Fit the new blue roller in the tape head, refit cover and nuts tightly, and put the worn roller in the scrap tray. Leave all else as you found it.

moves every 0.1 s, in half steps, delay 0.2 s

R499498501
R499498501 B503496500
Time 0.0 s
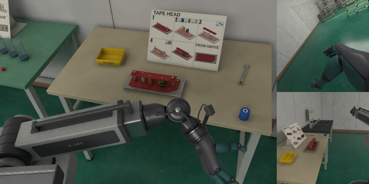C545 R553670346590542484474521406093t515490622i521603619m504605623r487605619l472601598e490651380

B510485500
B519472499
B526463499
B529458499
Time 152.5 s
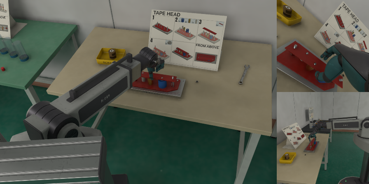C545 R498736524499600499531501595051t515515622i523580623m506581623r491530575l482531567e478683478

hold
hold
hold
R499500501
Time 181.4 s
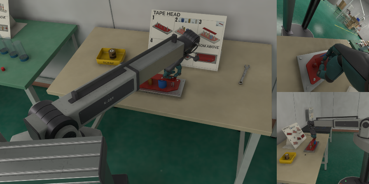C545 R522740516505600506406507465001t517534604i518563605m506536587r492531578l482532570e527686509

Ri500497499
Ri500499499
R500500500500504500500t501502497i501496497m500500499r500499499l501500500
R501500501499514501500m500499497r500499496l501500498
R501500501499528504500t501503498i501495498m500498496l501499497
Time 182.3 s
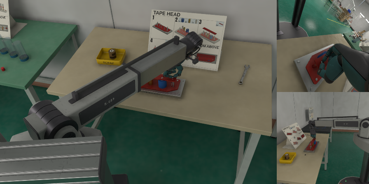C545 R523740516504600503400504494000t518536604i519558603m506534583r492530575l483531567e530686505

R501502499499616504500m500499496r500499496l501500497
R501504499500618503500t500507496i501492496m500499496r500499496
R500504500500618500500t501508495i502491495m500499496r500500496l501500498
R499504499500616497500
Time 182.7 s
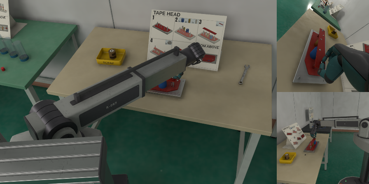C545 R523740516500600499430501571000t518536604i519557604m506533578r492529570l483531562e528687486

R499504499500616497500t501510494i502490494m500500497r500500497l501500498
R497506497500618497500t500511493m501500497r500500496l501500498
R496506496500614497500
R494506497500606497500t502511493m500500497r499500497l500500498
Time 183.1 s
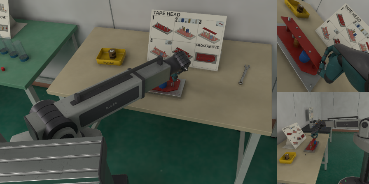C545 R524740515499600499508501600000t518536604i524556604m506533574r492529567l483531560e510686473

R494506500499602496500
R494506500497602497500
R496506501497602497500t504510493i495490493m500500499r500500498
R494506503497608497500
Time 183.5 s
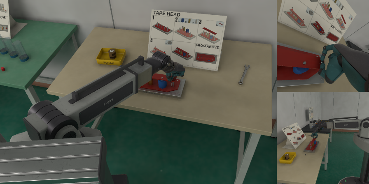C545 R523740514499600500576501565000t516537604i527556603m507533571r492529565l483531557e490686474

R496506501497614497500
R496506501497616497500t503511493i500489494l501500500
R497506503496618499500
R497506506496618499500
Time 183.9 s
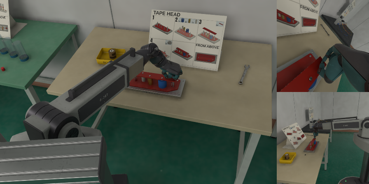C545 R522739514499600501600501491000t519537604i519558604m507533570r492529564l483531557e481686490

R499506507497616500500i496489493
R500506508500616500500
R500506506503618500500
R497506506507618499500i501490494
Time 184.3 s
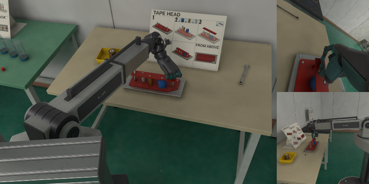C545 R522740515501600502558501419000t518537605i523557604m507533570r492529564l483531557e487687511

R499506504507610499500
R500504503504568501500
R501504501501524501500
R501504501t502512492i497489494
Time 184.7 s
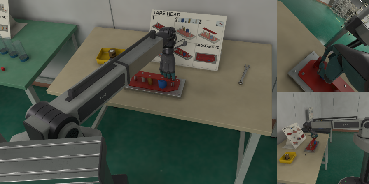C545 R521740516505600505482506402000t519536605i524557604m507533570r492529564l483531557e504686521

hold
R499500501500500500500
hold
Rt503513491i499490494
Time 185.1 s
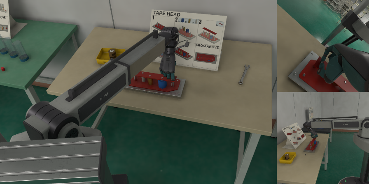C545 R521740516506600506478507403000t519536605i523556604m507533570r492529564l483531557e507686521

hold
R499500501
Rt502512491i502492495
hold
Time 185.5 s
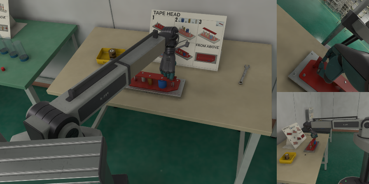C545 R521740516506600506477507403000t520536605i519556604m507533570r492529564l483531557e507686521

hold
Rt501512492
R501502501t500506496i500496498
R501504501499498501500t500499500i499500500r500500501l500500501
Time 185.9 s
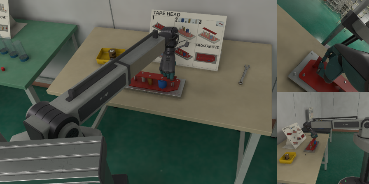C545 R521740516505600506477507403000t521536605i520557604m507533570r492529564l483531557e506686521

R501504501499494501500i500501500r500500501l500500501
R500504503500490500500r500500499l501500500
R500500503497478500500t500498500i500502501r500500499l500500499
R500496500496462501500t500498500i500503501
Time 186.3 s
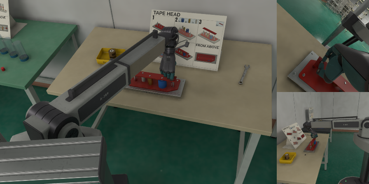C545 R521740516505600505480506402000t521535605i520557603m507533570r492529565l482531557e507686521

R500494500494432503500t500495500i499507502m500500502r500500501l500500502
R501492499491404503500t499495501i499508501m500501508r500500505l500500506
R500494497493390501500t498497500i499505501m500502509r499501509l500501509
R500498497496388501500t498500499i499502500m500502509l500500505
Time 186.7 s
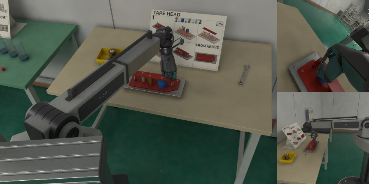C545 R522739515501600503518503402001t521532605i519562605m507533571r492528565l482531557e500686520

R500500497497388500500t498501499m499503508l501500506
R501500499501388499500m499502507r500501503l500501505
R501500499503386500500r500501503l500501506
R501500499503386500500r500501503l500502504
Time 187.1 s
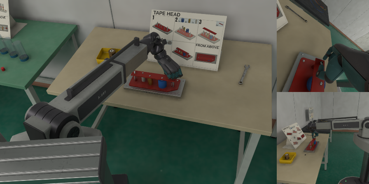C545 R522738515499600499590501456005t518530605i518566605m506536584r492530574l482531566e483685503

R503500500503388500500m500500502r500501502
R503500500504390499500l500501502
R504500501504392499500
R504498501504396501500
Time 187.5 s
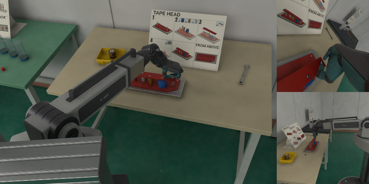C545 R522738515499600498596501527005t518530605i518566605m506536586r492531578l482532570e482685487

R504498504504398501500
R504498504504398501500
R503498506504394501500
R501498507503390503500
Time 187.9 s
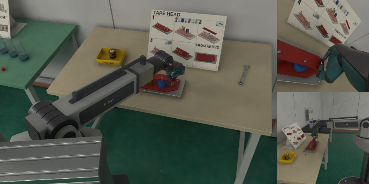C545 R523738515501600498551501586005t518530605i518566605m506536587r492531578l482532570e492685473

R501498507503388503500
R500498506503388503500
R500500506501386504500
R499500504500386506500
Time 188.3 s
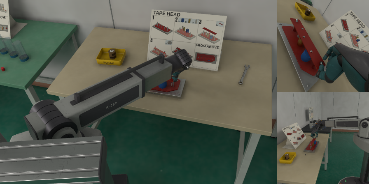C545 R523738515502600499474501596005t518530605i518566605m506536587r492531578l482532570e511685473

R499502504500388503500
R499504504501388499500
R496506504501386496500
R494506503501388493500
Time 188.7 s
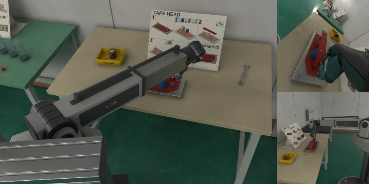C545 R523739516502600501411501546005t518530605i518566605m506536587r492531578l482532570e528686488

R494504503500412494500
R497502503500448497500
R499500501499476499500
R499500501
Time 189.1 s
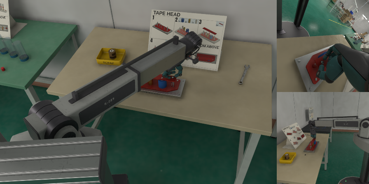C545 R522740516505600505403506477005t518530605i518566605m506536587r492531578l482532570e529686505

hold
hold
Ri500499499
R499500501500504500500t500504499i500496499
R499500501500506500500t500505499i501495499
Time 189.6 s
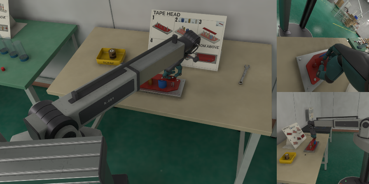C545 R522740516505600505404506471005t518530605i518566605m506536587r492531578l482532570e528686508

R500500503500506500500
Ri501495499
Ri500495499
Rt500501500
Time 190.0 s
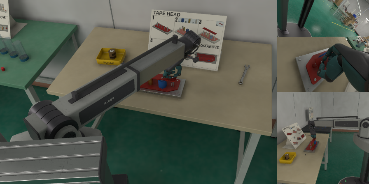C545 R522740517505600505403506475000t518535604i519560604m506536587r492531578l482532570e528686507

R500500500500502500500t500503500i500501500
R500500500499506501500t500501499i500498499
R500500500500518503500t500503498i501496498m500499497r500499497l501499498
R500502503499536504500r500499496l501499497
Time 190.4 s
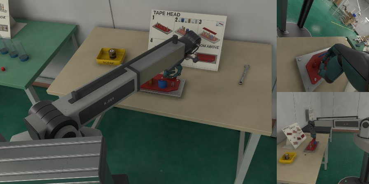C545 R522740516505600505403506476000t517536604i519559604m506536587r492531578l482532570e528686507

R501502501497570506500t501504498i501496498m500499496r500499496l501499496
R503502500496598507500i501495498m500499496r500499496l501500497
R501502499496612507500t501505497i501494497m501499496r500499496l501500497
R501502499499614504500m501499496r500499496l501500497
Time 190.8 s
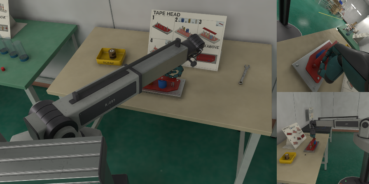C545 R523740517503600502401502514000t518536604i519557603m506535583r492530575l482531567e531687501

R500502497499614501500t501506496i501493496m500499496r500499496l501500497
R497502497500614500500t500507496m500499496r500500496l501500497
R497504497501614499500
R497504497500614497500t501508495i501491495m500499496r500500497l501500498
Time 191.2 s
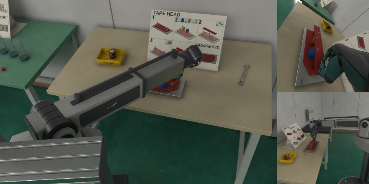C545 R524740516500600499443501582000t518536604i520557604m507534578r492529570l483531563e525687482

R496504499499614499500t501509494r500500496l501500498
R496504499500614497500i502490494m500500496l501500498
R496504499500608497500t502510494m500500497r499500496l501500498
R494504497500602497500
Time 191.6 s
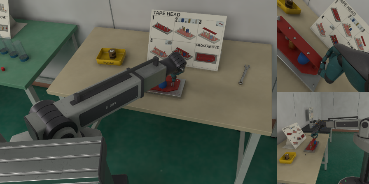C545 R524740515499600499524501597000t517536604i519557604m507533574r492529567l483531560e505686472

R493506499499600499500m500500498l501500499
R493506501497602497500
R493506501497606497500
R493506501497610497500
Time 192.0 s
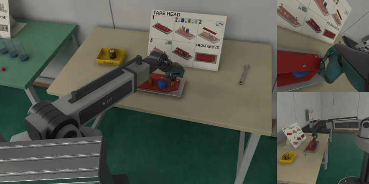C545 R523740514499600500584501554000t518537604i519557603m507533571r492529565l483531558e488686476

R493504504497612497500
R494504506496614499500
R494504506497616500500
R496504507497614500500
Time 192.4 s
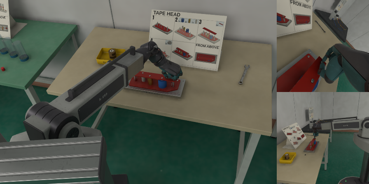C545 R522740514500600501597500476000t518537604i519557604m507533571r492529565l483531558e481686493

R497504508499614499500
R499504507501614499500
R499504507506614497500
R499504507509614497500
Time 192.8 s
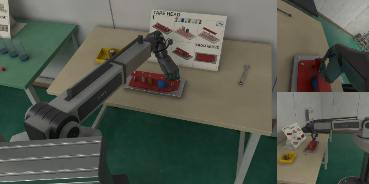C545 R521740515502600502538501407000t517537604i519557604m507533571r492529565l483531558e493687517

R500504506507590499500
R500504503503544503500
hold
hold
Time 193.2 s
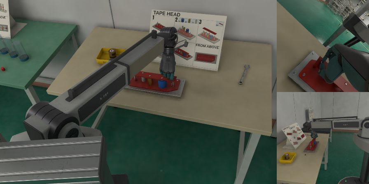C545 R521740516506600505479506402000t518537604i519557603m507533571r492529565l483531558e505686521

R499500501500500500500
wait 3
R501502501t501509495i501492495m500500499r500500498
R501504501500498500500t500504498i500496498r500500499l500500499
R501502501500494500500t500499500i501500500m500500501r500500501l500500501
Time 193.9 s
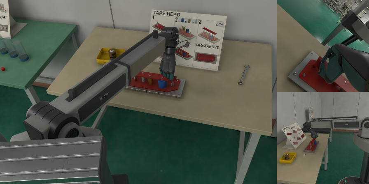C545 R521740516505600505477506403000t518537605i519557603m507533571r492529565l483531558e507686521

R500502500499490501500i500501500m500500501r500500501l500500501
R500500500497478500500t500499500
R499496501496462501500t500498500i499502501
R500492500493432501500t501497500i500503501r500500499
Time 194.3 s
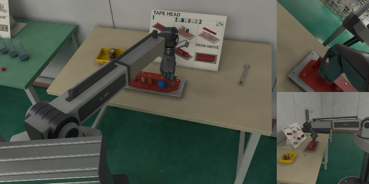C545 R522740516504600505486505401000t517536605i519558603m507533571r492529565l482531558e505686521

R501492499491404503500t500494501i499507501m500501503r500500503l500500504
R500496497493390501500t500496501m500502510
R500498497496388501500t500498499m500502509r499502509l500501508
R500500497499388499500t500500499m499502510l500501504
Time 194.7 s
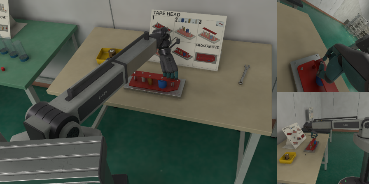C545 R522739515500600501538501407002t518531605i519563604m507533573r492529567l482531560e496686519

R501500499501388499500m499501506r499501506l500501503
R501500499501388499500m500501505r500501503l500500505
R503500497503386500500m500501503r500501503l500501505
R503500500503386500500l500501505
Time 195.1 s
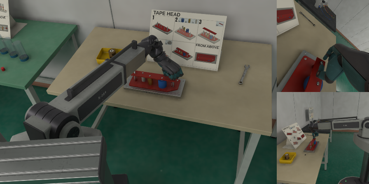C545 R522739515499600499594501465005t518530604i518565605m506535584r491530575l482532565e483686503

R504498501503388500500
R504498501503392500500
R504498501506396500500m500500501
R504498504504398501500
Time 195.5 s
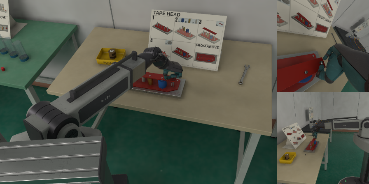C545 R523739514500600498589501546005t518530604i518565605m506536586r491532578l482532570e483685482

R504498504504398501500
R503498506504396501500
R501498507503392503500
R501498507503388503500
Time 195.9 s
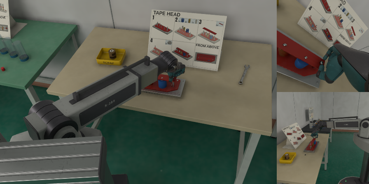C545 R523739515501600498534501594005t518530604i518565605m506536587r491532578l482532570e496685472

R501498507501386504500
R499500507501386504500
R499500504501388504500
R497502503500388503500
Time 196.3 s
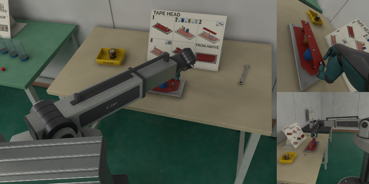C545 R523739516502600499454501589005t518530604i518565605m506536587r491532578l482532570e517685476

R497504503500388500500
R496506504501386496500
R496506504503388494500
R497504503500412494500
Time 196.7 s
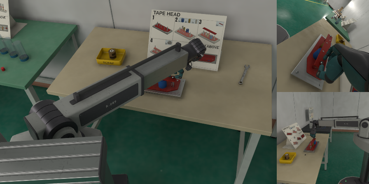C545 R523739516503600502404502526005t518530604i518565605m506536587r491532578l482532570e530686492

R497502503499448496500
R497500503499478499500
R499500501500492500500
hold
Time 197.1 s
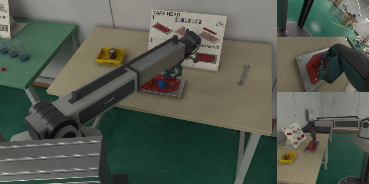C545 R522740516505600505404506472005t518530604i518565605m506536587r491532578l482532570e528686507

hold
R499500501499498499500
R499500501499490499500t500504500i500497500
R499498501499484499500t500505500i501496500
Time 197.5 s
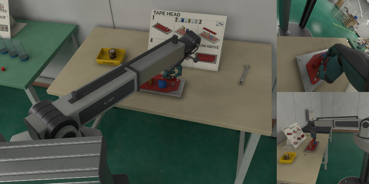C545 R523740516505600506404506471005t518530604i518565605m506536587r491532578l482532570e528686508

Ri501496500
R499500501501496499500i501495499
Ri500495499
R499500501500500500500t500501500i500495499
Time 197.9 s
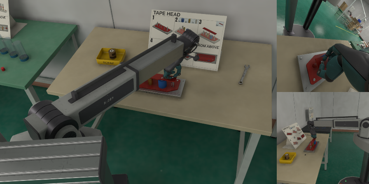C545 R522740516505600505407507464000t518535604i519561605m506536587r491532578l482532570e527686509

R500500500499502501500t500500499i500499500
R501500501499506501500t500502498i501497498m500500498r500499498l501500499
R501500501499520501500m500499497r500499496l501499497
R501500501499538504500t500504498i501495497m500498496
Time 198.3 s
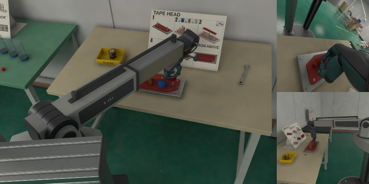C545 R522740516505600505407506465000t518535604i519558604m506536587r491532578l482532570e527686509

R501502501497568506500m500498496r500499496l501499497
R504502501496598507500t501504498i501495498m500499496r500499496l501500497
R503502500496612507500t501505497i501494497m500499496r500499496l501500497
R503502500497614506500t501506497i501493497m500499496r500499496l501500497
